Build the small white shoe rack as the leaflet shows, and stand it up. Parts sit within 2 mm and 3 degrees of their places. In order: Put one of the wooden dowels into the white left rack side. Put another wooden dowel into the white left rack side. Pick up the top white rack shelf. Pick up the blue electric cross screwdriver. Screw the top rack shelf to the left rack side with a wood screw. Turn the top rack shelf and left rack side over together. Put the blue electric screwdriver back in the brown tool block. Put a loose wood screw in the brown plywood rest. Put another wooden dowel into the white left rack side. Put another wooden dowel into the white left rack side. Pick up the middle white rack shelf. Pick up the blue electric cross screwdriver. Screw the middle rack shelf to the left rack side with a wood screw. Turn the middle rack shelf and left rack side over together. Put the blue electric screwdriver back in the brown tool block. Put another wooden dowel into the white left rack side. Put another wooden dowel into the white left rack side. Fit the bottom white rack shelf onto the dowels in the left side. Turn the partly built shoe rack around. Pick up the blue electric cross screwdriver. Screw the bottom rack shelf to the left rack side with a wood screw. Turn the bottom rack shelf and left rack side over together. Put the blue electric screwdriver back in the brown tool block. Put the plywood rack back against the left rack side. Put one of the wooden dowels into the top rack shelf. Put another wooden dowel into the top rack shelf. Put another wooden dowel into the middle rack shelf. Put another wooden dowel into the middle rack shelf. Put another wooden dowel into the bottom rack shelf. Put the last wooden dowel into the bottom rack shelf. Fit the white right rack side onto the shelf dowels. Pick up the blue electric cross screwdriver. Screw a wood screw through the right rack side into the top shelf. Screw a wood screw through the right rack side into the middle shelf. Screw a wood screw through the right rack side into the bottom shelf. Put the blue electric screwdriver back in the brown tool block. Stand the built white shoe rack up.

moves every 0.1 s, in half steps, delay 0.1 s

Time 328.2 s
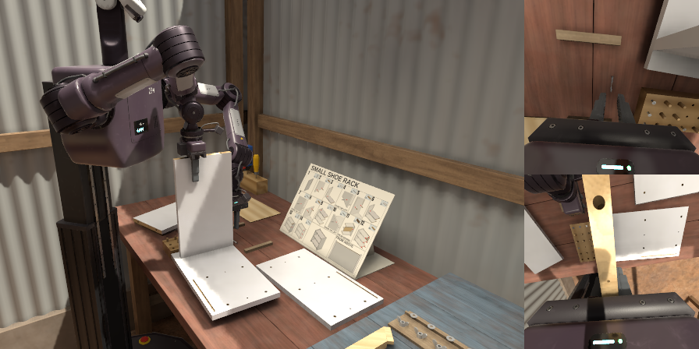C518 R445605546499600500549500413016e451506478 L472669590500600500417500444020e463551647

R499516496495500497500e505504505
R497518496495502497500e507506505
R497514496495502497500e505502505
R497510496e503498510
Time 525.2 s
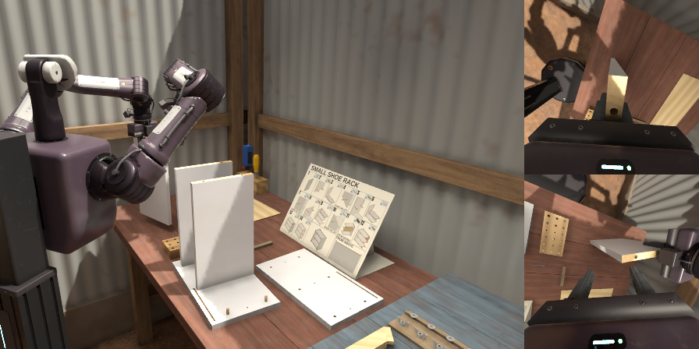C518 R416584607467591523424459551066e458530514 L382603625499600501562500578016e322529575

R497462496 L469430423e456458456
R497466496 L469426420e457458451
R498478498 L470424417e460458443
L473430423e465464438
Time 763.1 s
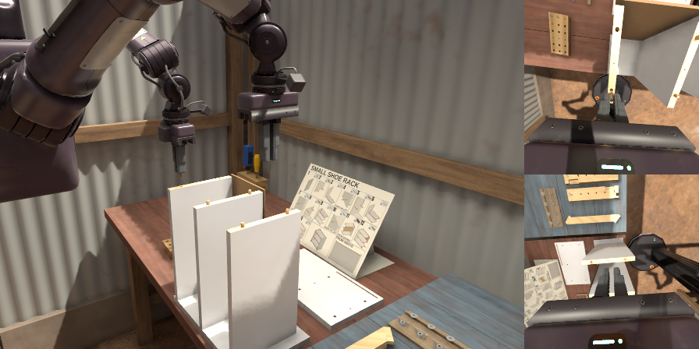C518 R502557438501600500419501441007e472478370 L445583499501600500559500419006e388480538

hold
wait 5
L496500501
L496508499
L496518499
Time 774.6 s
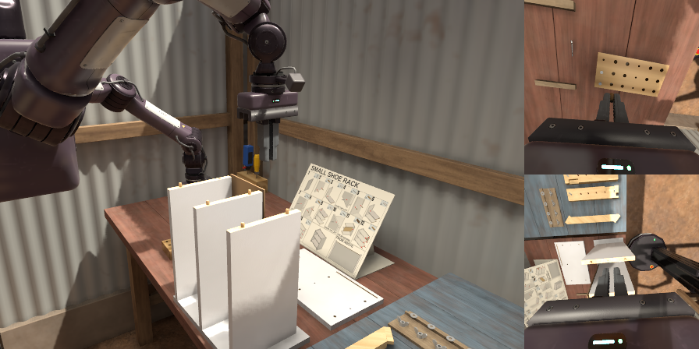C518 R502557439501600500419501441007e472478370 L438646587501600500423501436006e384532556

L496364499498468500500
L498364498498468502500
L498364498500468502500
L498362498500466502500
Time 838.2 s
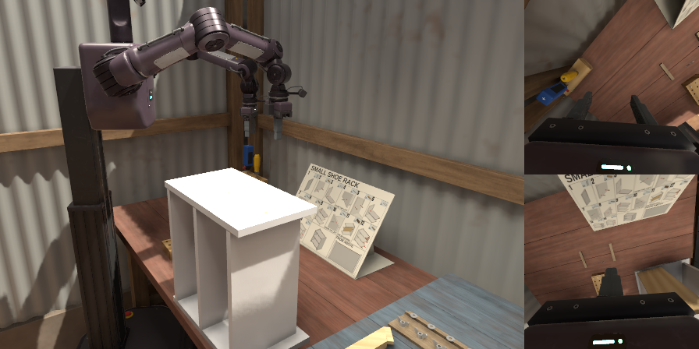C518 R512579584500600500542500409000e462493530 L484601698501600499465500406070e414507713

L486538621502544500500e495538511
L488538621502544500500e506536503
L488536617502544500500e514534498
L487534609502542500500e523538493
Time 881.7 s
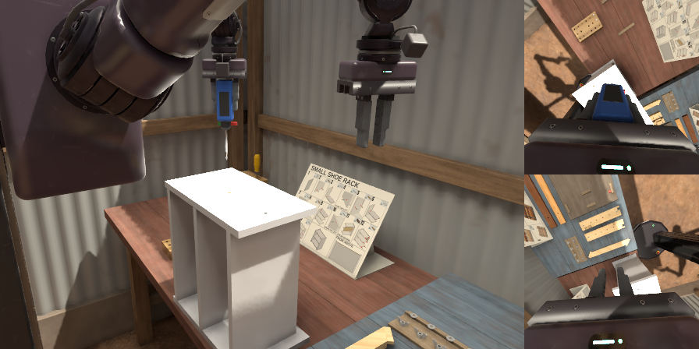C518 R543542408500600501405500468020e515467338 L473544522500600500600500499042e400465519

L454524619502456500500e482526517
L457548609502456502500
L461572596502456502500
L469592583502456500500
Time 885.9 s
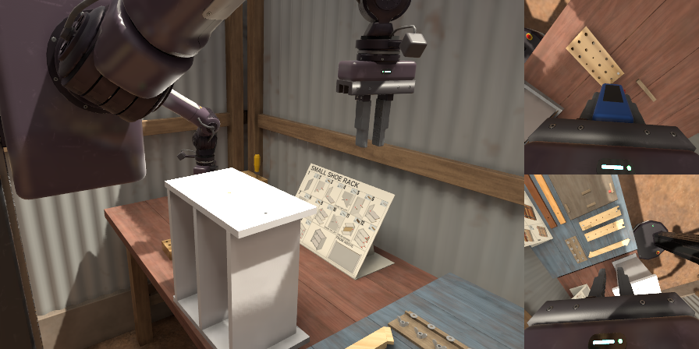C518 R543542408500600500405500468020e515467338 L448636585499600501523499597042e413526530

hold
hold
hold
hold
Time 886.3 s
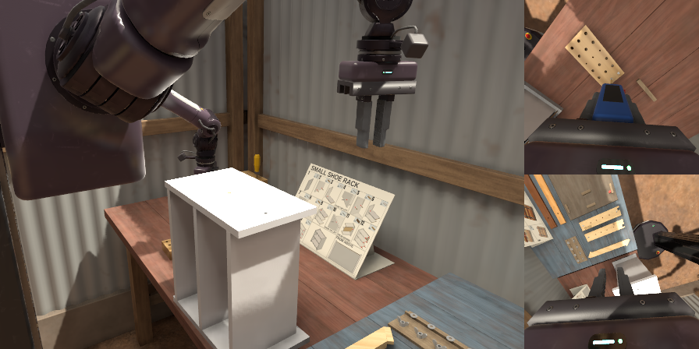C518 R543542407500600501405500468020e515467338 L449636585499600501523499597042e414527529

hold
L497504494
hold
L497498494
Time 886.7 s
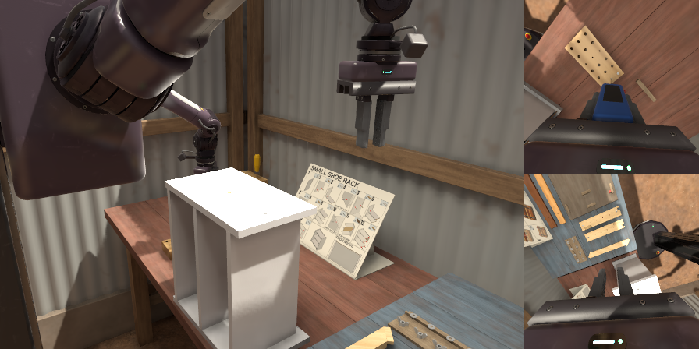C518 R543542408500600501405500468020e515467338 L448636585499600502523499597042e414527529

L497480494
L497460496
L497448496
L497450494
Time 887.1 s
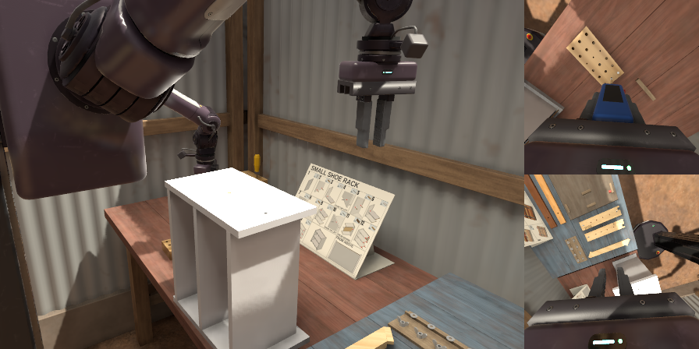C518 R543542408500600500405500468020e515467338 L449632585499600501523499597042e410522531

L497458494
L499470494
L499484496
hold
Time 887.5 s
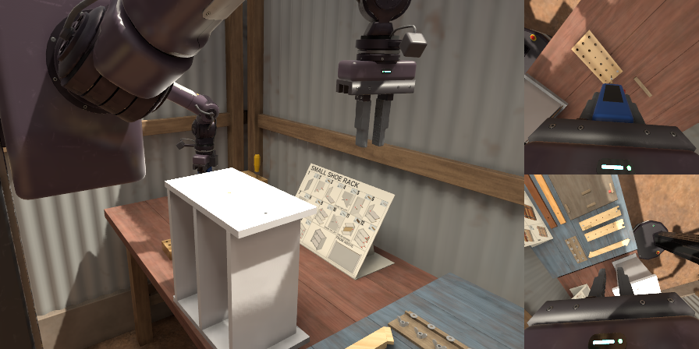C518 R543542408500600501405500468020e515467338 L448624585499600501523499597042e407519532

hold
hold
L501454490500504500500
L505412479500508500500e475446508
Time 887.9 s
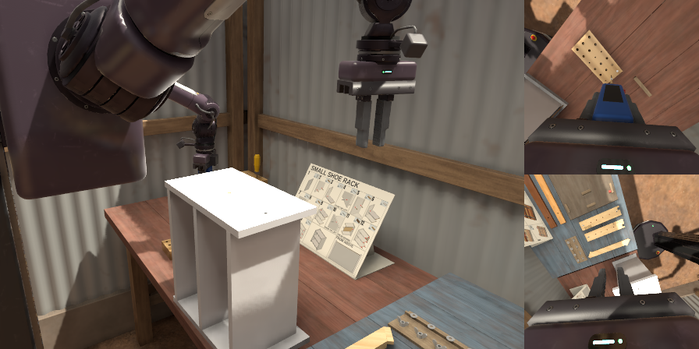C518 R543542408500600500405500468020e515467338 L448624585498600501524499597042e405517533

L512390458500512500500
L515388433500516500500
L519388421498518500500
L523392416498518500500
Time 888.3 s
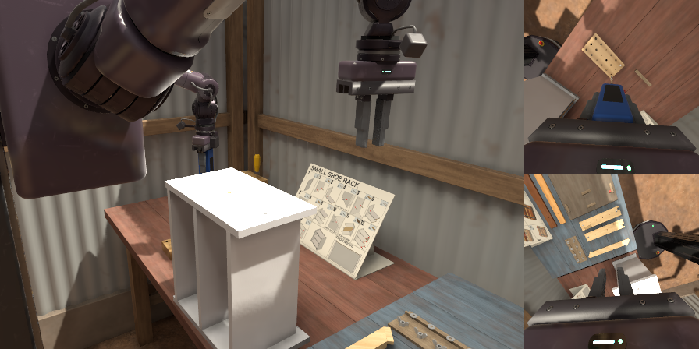C518 R543542408500600500405500468020e515467338 L451601575499600502533499594042e393505533

L525394416500516500500e481454495
L524396414500516500500e495444493
L524396412498518502500e501440490
L524394412498518502500e508428485
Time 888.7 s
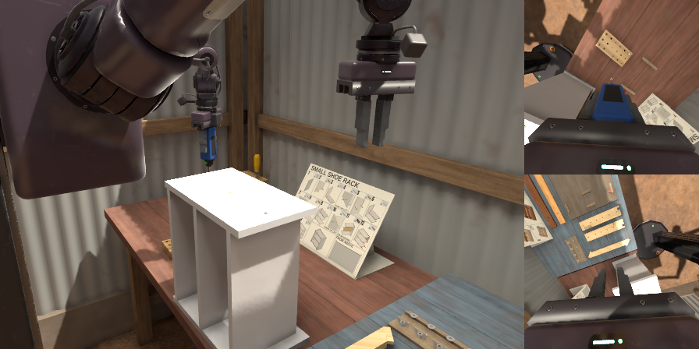C518 R543542408500600500405500468020e515467338 L456581560499600502544499590042e389497532

L522394414498516500500e513416478
L522394414500516500500e516412472
L522394412500518500500e521412465
L522396412498518500500e523414459
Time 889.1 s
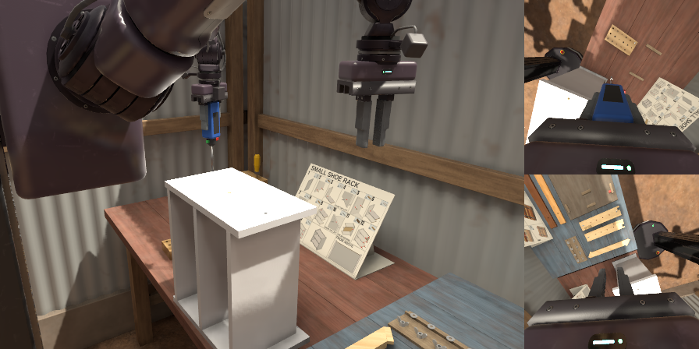C518 R543542408500600500405500468020e515467338 L461559541499600502555499584042e389481528

L526402408498518500500e526420456
L528414399500516500500e530428453
L531434387500518500500e533432449
L531454377498518502500e540444452
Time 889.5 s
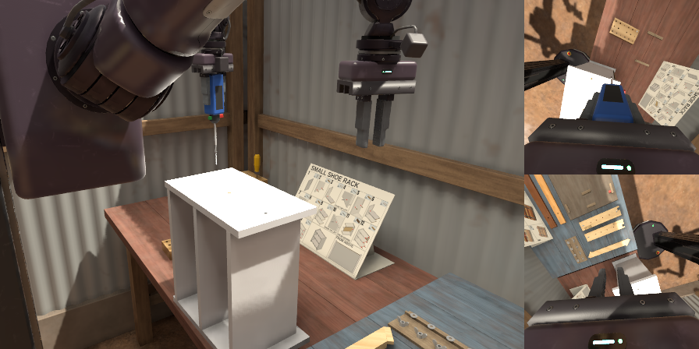C518 R543542408500600500405500468020e515467338 L466539522499600502565499576042e392464519

L535474372498518500500e547462463
L535488372498516500500e555474472
L530498383498516500500e557482476
L526502399498514500500e553486476
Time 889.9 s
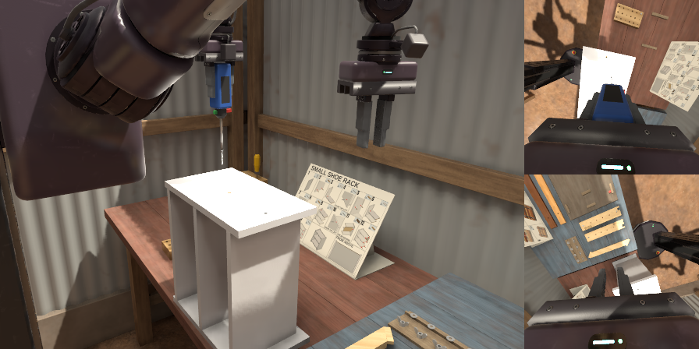C518 R543542407500600501405500468020e515467338 L475533492498600502575500566042e404454509

L521508420498512500500e546494484
L514514442498508498500e539500491
L506522467498504498500e526506498
L498522488e517508504
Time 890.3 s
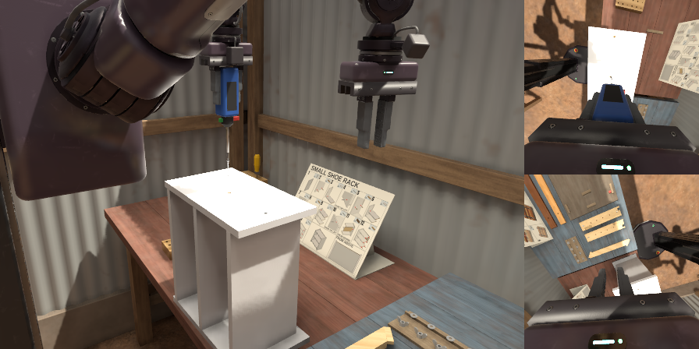C518 R543542407500600501405500468020e515467338 L479535478499600502580500560042e410453507

L496514501
hold
hold
hold
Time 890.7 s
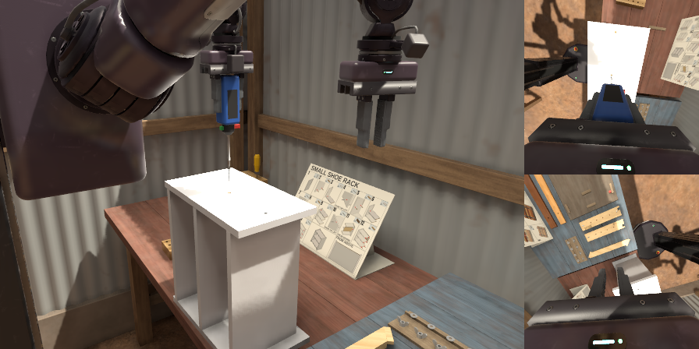C518 R543542408500600501405500468020e515467338 L479539477499600501580500560042e412454507

hold
hold
L496498501
L496500503
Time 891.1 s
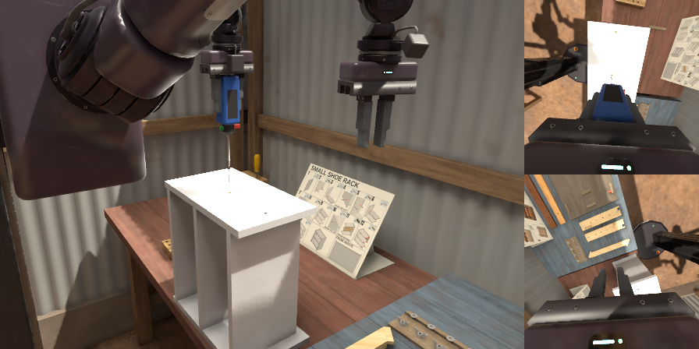C518 R543542407500600501405500468020e515467338 L479539477499600502580500560042e412454507

hold
hold
L496496501
hold
hold
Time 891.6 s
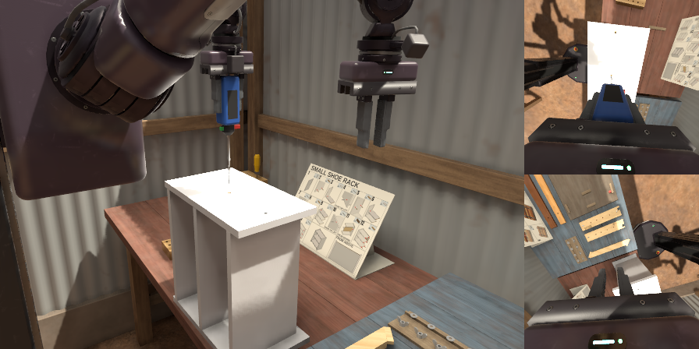C518 R543542408500600501405500468020e515467338 L479539477499600501580500560042e411454508

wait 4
L498500498
L498504498500502500500
L496506499
L496508499
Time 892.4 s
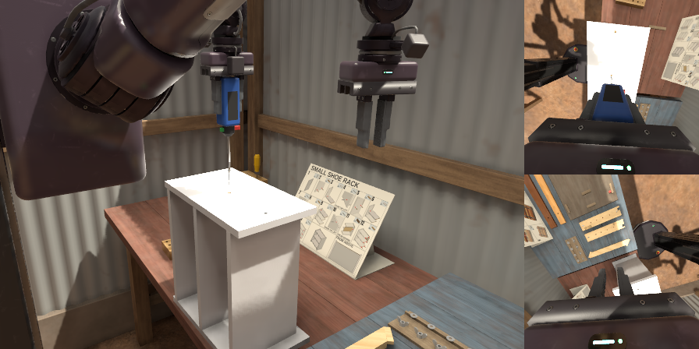C518 R543542407500600501405500468020e515467338 L479540477499600501581500559042e412455508

L496508499
L496508499
L496508499
L498508500
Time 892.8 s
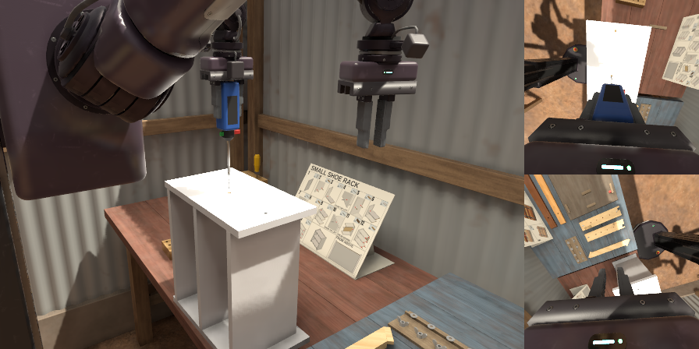C518 R543542408500600501405500468020e515467338 L479542477499600501581500559042e413455508

L498508500
L496508499
L496508499
L496508501
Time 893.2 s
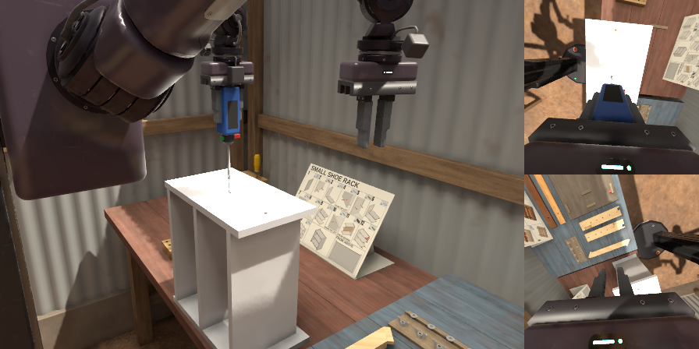C518 R543542408500600501405500468020e515467338 L479545477499600501581500559042e414456509

L496508501
L496508499
L496508499
L498508500
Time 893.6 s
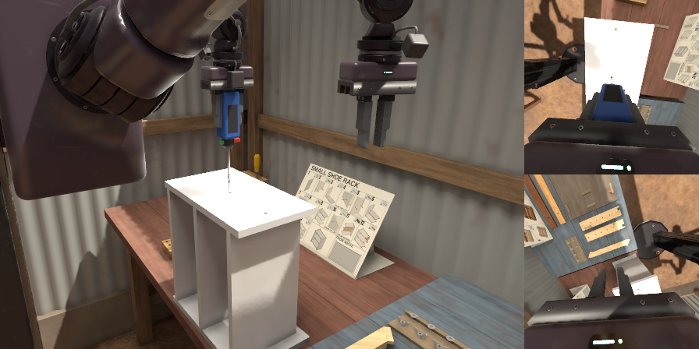C518 R543542408500600501405500468020e515467338 L479548477499600501581500559042e415457510

L498506500
hold
hold
hold
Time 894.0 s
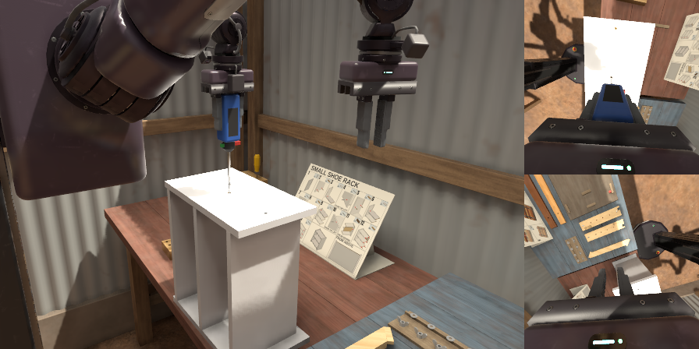C518 R543542408500600501405500468020e515467338 L479549477499600501581500559042e415458510

L496502499
L496510499
L496516501
L496522501
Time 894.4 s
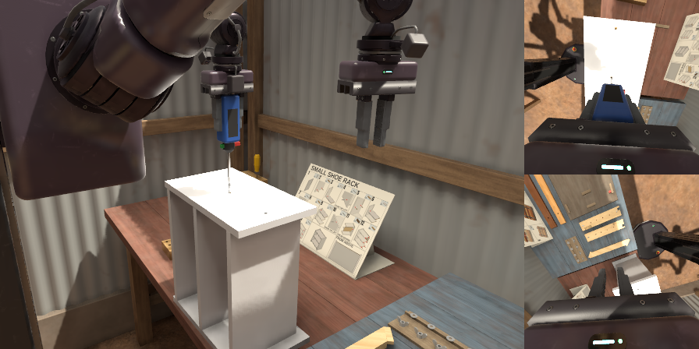C518 R543542407500600501405500468020e515467338 L479549477499600502581499559042e416458510

L496526501
L496528503
L496530503
L496530503
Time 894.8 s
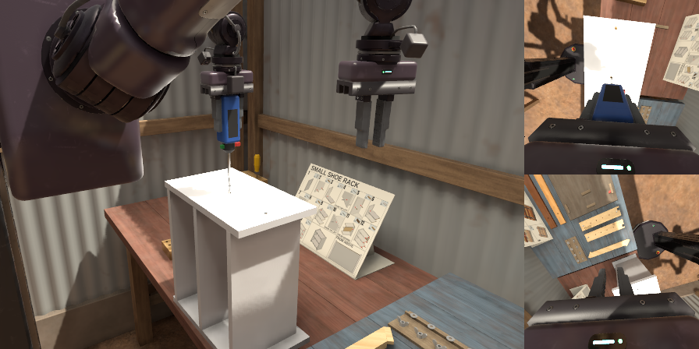C518 R543542407500600501405500468020e516467339 L479550476499600502580499560042e417458510

hold
hold
L496526501
L496524501
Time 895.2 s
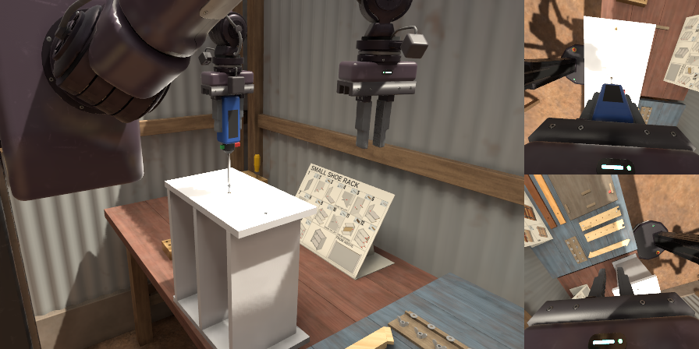C518 R543542407500600501405500468020e516467339 L479550477498600503580500560042e417458510

hold
L496524501
hold
L496524501
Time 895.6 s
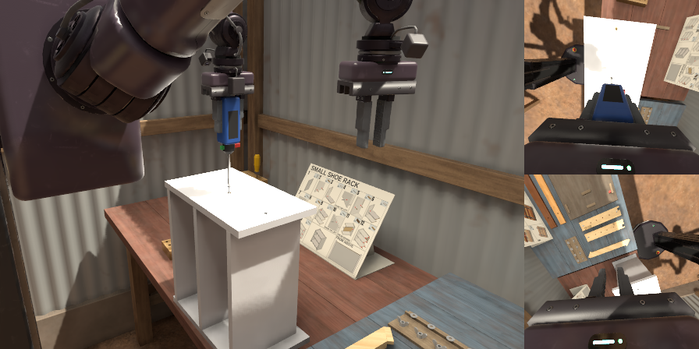C518 R543542407500600501405500468020e515467339 L479550477498600502580500560042e417458510

hold
L496524501
L496524501
L496524501
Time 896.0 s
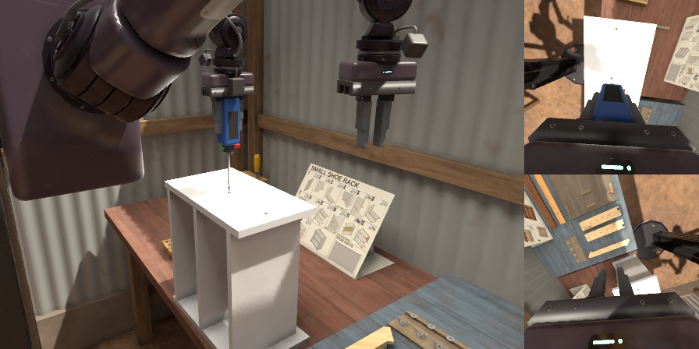C518 R543542407500600501405500468020e515467339 L479551477498600502580500560042e417459510

L496524501
L496524501
L496526501
hold
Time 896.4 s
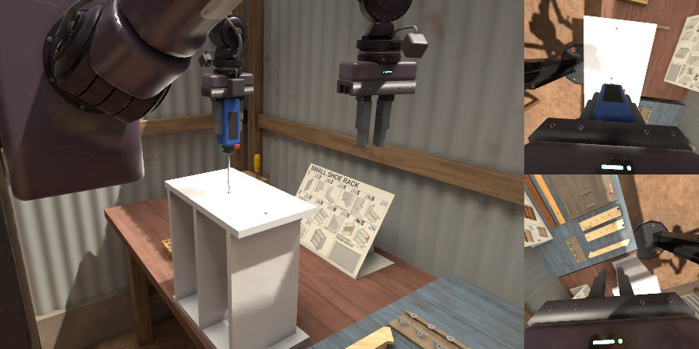C518 R543542407500600501405500468020e515467339 L479551477498600502580500560042e417459511

hold
hold
L496526501
hold
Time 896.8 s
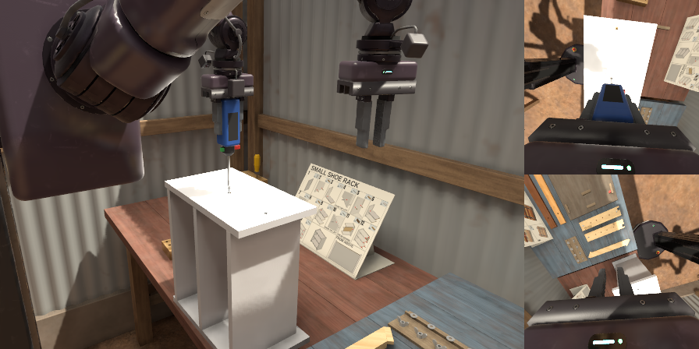C518 R543542407500600501405500468020e515467339 L479551477498600502580500560042e418459511

hold
L496526501
hold
hold
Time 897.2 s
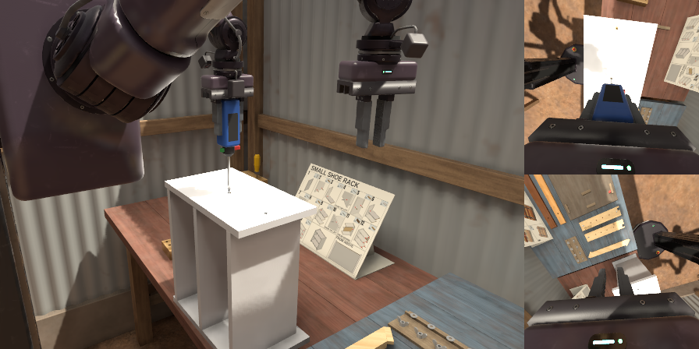C518 R543542407500600501405500468020e515467339 L479552477498600502580500560042e418459511

hold
L496526501
hold
hold
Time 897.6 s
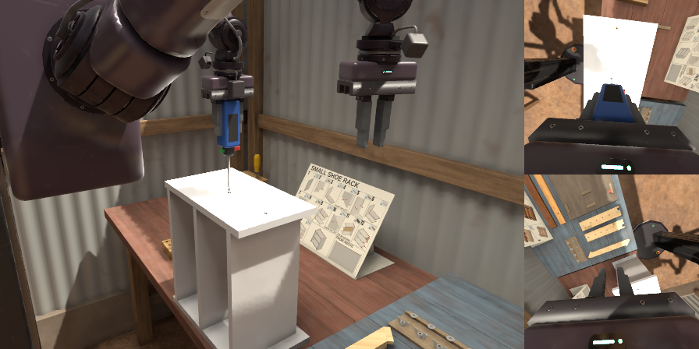C518 R543542407500600501405500468020e515467339 L479552477498600502580500560042e418459511

hold
L496524501
L496526501
hold
